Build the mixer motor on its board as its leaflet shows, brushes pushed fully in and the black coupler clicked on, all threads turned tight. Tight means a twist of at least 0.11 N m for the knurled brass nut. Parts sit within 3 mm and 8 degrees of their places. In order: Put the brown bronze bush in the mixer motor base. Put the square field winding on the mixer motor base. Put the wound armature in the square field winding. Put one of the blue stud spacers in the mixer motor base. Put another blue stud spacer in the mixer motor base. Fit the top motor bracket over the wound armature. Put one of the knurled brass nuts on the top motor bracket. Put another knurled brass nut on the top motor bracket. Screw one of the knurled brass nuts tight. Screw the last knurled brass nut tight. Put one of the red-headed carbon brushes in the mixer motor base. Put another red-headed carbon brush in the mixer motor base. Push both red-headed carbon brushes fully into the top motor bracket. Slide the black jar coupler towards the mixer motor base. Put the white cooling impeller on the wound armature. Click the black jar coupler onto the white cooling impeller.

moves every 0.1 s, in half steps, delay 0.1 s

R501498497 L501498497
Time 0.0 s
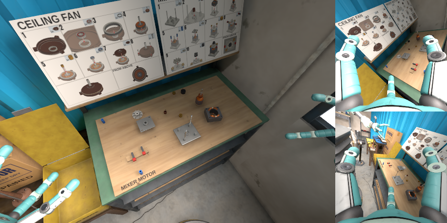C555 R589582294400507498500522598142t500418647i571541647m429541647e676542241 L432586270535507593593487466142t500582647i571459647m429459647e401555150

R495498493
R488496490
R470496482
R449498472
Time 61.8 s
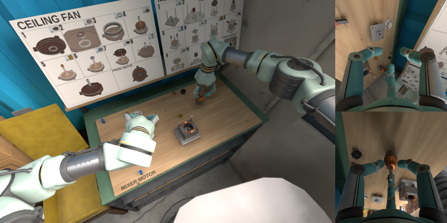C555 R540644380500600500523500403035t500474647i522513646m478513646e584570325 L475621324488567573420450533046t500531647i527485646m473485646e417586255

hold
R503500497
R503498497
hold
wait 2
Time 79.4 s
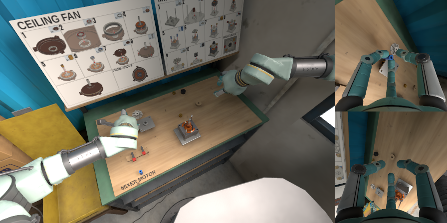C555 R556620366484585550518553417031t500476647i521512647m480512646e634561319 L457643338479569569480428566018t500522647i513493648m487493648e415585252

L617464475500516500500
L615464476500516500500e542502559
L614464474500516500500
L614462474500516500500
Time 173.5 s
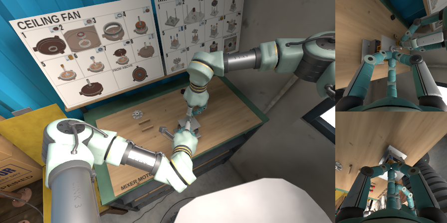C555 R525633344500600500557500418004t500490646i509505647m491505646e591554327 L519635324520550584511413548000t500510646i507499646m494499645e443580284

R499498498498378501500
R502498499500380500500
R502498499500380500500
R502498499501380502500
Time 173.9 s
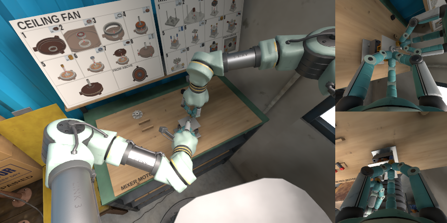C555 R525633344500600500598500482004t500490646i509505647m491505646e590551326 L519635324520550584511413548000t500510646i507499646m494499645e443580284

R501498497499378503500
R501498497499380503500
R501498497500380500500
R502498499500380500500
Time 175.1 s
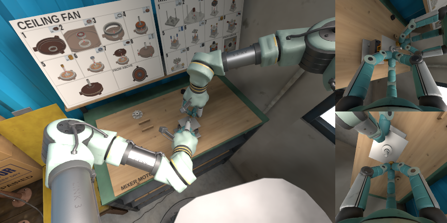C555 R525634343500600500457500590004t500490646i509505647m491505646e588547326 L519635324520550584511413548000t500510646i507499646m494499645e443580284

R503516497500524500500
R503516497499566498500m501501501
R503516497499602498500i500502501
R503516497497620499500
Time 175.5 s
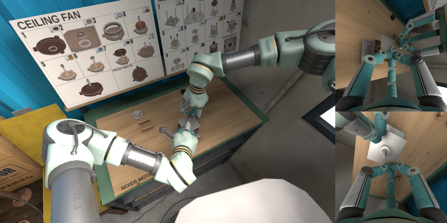C555 R525635344499600501470499595003t500490646i508503646m491504646e588548326 L519635324520550584511413548000t500510646i508499646m494499645e443580284

R502516495497624499500i500503501
R502516495497624499500i500504501m501502501
R502516495499624498500
R502516495499624498500i500504502m501501502
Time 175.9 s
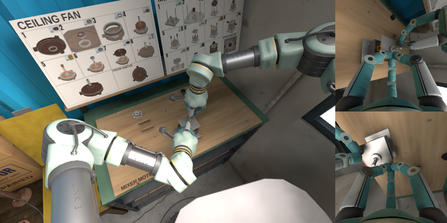C555 R525635344500600501545500589003t500490646i508503646m492505646e588550326 L519635324520550584512413548000t500510646i508499646m494499645e443580284

R503516497499624498500
R503516497498622501500
R503516497498622501500m500501501
R503518497500624500500m499500501
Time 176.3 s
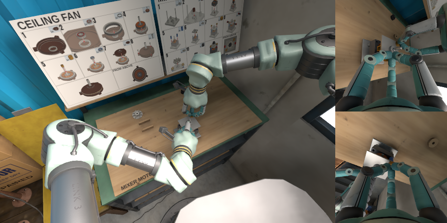C555 R525634344500600501595500531003t500490646i509504647m493505647e589551326 L519635324520550584511413548000t500510646i508499646m494499645e443580284

R503518497499624498500
R503518497499624498500
R503518497497624499500m498500501
R502518495497624499500i499504501
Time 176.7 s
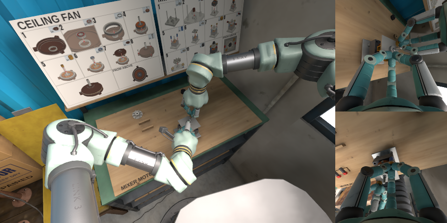C555 R525634344500600501589500455003t500490646i509504647m493505647e590554326 L519635324520550584512413548000t500510646i508499646m494499645e443580284

R502516495499624498500
R502516495499624498500
R502516495500624500500e506538500 Le500500500
R502516495500624500500i498504501m497500501e509540501
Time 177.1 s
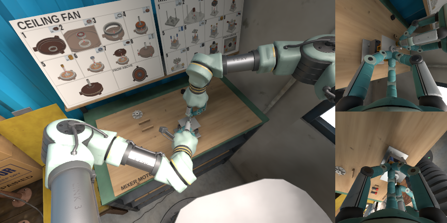C555 R525635344500600500531500405003t500490646i509504647m493505646e591557327 L519635324520550584512413548000t500510646i508499646m494499645e443580284

R502516495500624500500i498505501 Le503494503
R500516496499624498500m497501501
R501516497499624498500
R501516497499624498500i499506502
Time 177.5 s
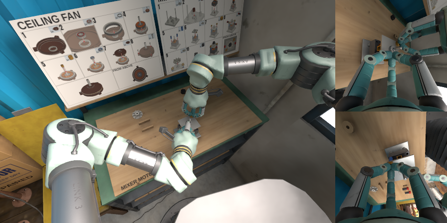C555 R525635344500600500455500411002t500490646i508503646m492504646e592561327 L519635324520550584512413548000t500510646i508499646m494498645e443579284

R501514497499624498500i499507502m497502502
R501514497499624498500
R500516500499624498500
R502516499499624498500i500508502
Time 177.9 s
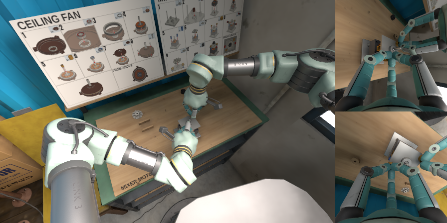C555 R525635343500600500405500469002t500490646i507503646m493506646e593565327 L519635324520550584511413548000t500510646i508499646m494499645e443579284

R504514499499600498500i501508502m496500503
R504514499501558497500i501509502
Rm495499503
R505514496499506498500i501500500m494498503
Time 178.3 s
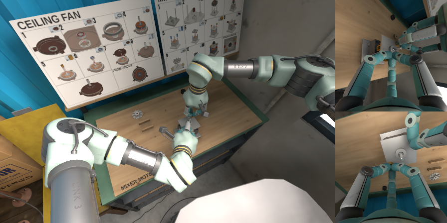C555 R525635344500600500405499530004t500490646i508508647m494506646e593569326 L519635324520550584511413548000t500510646i507499646m494499645e443579284

R505514496t500501500i499496499m493499504
R505512496t500497500i503496499m488501504
R505500496t500496500i503498499m487501504
R507490495497496499500t500496500m486502504
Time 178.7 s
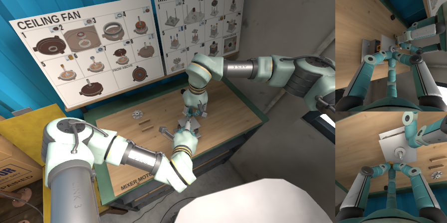C555 R525635344500600501405499532004t500489647i509508647m494505646e593569326 L519635324520550584511413548000t500510646i507499646m494499645e443579284

R506488500498462501500t500498500m486501504
R504490500498424501500m492501502
R501494497501396502500t500501500m503500498
R499496498501388502500m507500498
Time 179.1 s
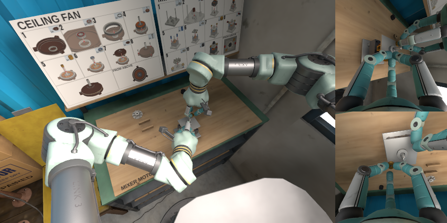C555 R525634344500600499400500510016t500486647i512507647m481507649e593566327 L519635324520550584511413548000t500510646i507499646m494499645e443579284

R501498497500386500500m506500498
R501498497500388500500
R501498497501388502500m502500499
R501498497499388503500
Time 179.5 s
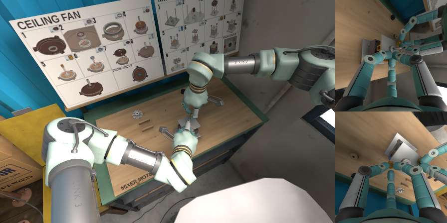C555 R525633344500600500419500441012t500487647i512507647m487507647e593562327 L519635324520550584511413548000t500510646i507499646m494499645e443579284

R502498499500388500500
R500498500500388500500
R499498498500386500500
R502496499501394502500
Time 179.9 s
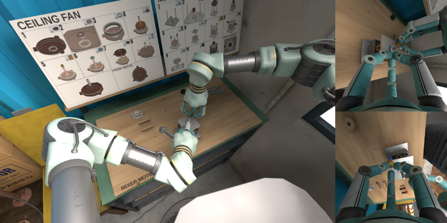C555 R525634343500600500479500402011t500486647i512507647m488507647e592558327 L519635324520550584511413548000t500510646i507499646m494499645e443579284

R502498499501428502500
R502498499500466500500
hold
hold
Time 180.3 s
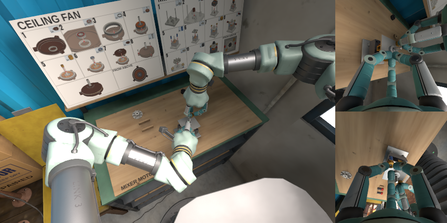C555 R525633344500600500529500404011t500486647i512507647m488507647e591556327 L519635324520550584511413548000t500510646i507499646m494499645e443579284

hold
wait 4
R499504498
R499508498
R499514498
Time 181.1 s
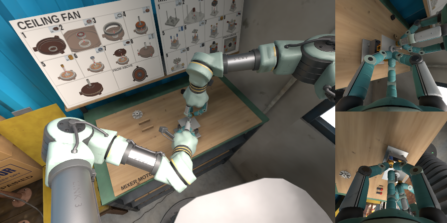C555 R525634344500600500529500404011t500486647i512507647m488507647e591556327 L519635324520550584511413548000t500510646i507499646m494499645e443579284

R501514497
R501514497
R501512497500506500500
R501512497500532500500
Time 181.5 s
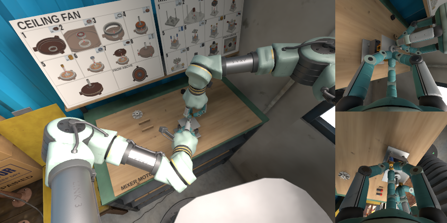C555 R525636344500600500529500404011t500487646i512507646m488507647e591558327 L519635324520550584511413548000t500510646i507499646m494499645e443579284

R501510497500560500500t500499500
R503510497500580500500
R503510497500586500500
R501508497498586501500
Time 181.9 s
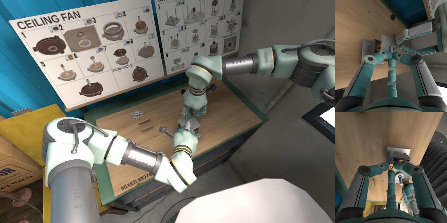C555 R525636344500600501499501400013t500486646i513506646m488507647e591559327 L519635324520550584511413548000t500510646i507499646m494499645e443579284

R501508497498586501500m501498499
R501506497500588500500t500506498i492498497m505496497
R501502497502588499500t500508496i489495494m508494495
R501500497500588500500t500509496i488495494m509494496
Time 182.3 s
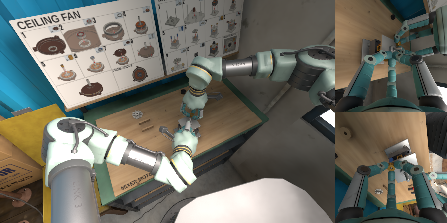C555 R525637344500600501446500416015t500484647i515506647m488508646e592563327 L519635324520550584511413548000t500510646i507499646m494499645e443579284

R501500497500582500500t500510495i487496493m509493495
R501500497500556500500i486496493m509491494
Rt500511495i485496493m509489494
R500500496500508500500t500512494i484496492m510488493
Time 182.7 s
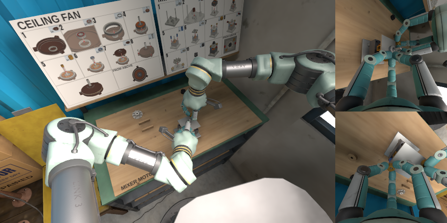C555 R525637344500600501412500452013t500485646i515504646m490509646e592565327 L519635324520550584511413548000t500510646i507499646m494499645e443579284

Rt500513494i482496491
Rm511487492
hold
R501498497498490501500t500507497i491498496m506493496
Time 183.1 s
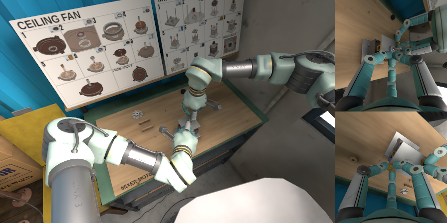C555 R525637344500600501411500455013t500485647i514504646m490509646e592566327 L519635324520550584511413548000t500510646i507499646m494499645e443579284

R501496497498476501500t500501500i500499500m501500500
R501496497498454501500t500499500i502500500m499501500
R501496497500430500500t500497500i503501500m498502500
R501496497500412500500t500497499i503501499m498502499
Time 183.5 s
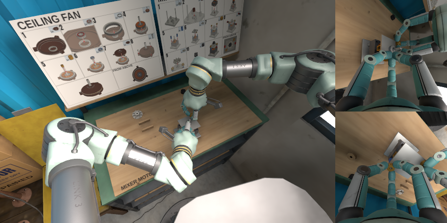C555 R525637344500600500418500443016t500483647i515505647m488509647e592565327 L519635324520550584511413548000t500510646i507499646m494499645e443579284

R501496497501406502500t500497500
R502498499499406503500t500498500i502502500m497501500
R502498499499406503500i501503501m496500501
R500498500500404500500i500503501
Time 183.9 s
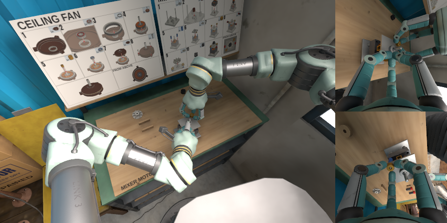C555 R525637343499600500463500407022t500480647i518506646m486511646e592562327 L519635324520550584511413548000t500510646i507499646m494499645e443579284

R499496498500404500500i500503501
R501498497500424500500
R502496499501456502500i500501500m499500500
hold
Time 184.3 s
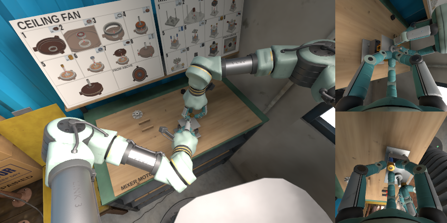C555 R525637344500600499521500402024t500479647i518509647m483510647e591559327 L519635324520550584511413548000t500510646i507499646m494499645e443579284

hold
hold
R501502497t500505500i496498500m504498500
R501504497t500506500i495498500m504497500
Rt500506500i495498500m504497500
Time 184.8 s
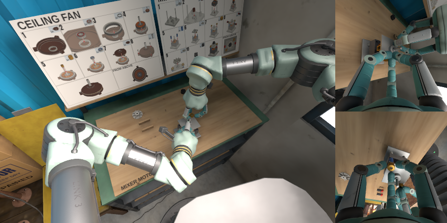C555 R525637344499600500528500404023t500481647i517509647m483510647e591559327 L519635324520550584511413548000t500510646i507499646m494499645e443579284

Rt500501500i499500500m504497500
Rt500500499m504497500
R501502497500502500500t500506497i493496497m504498498
R502502499500512500500t500513494i484492492m511494493
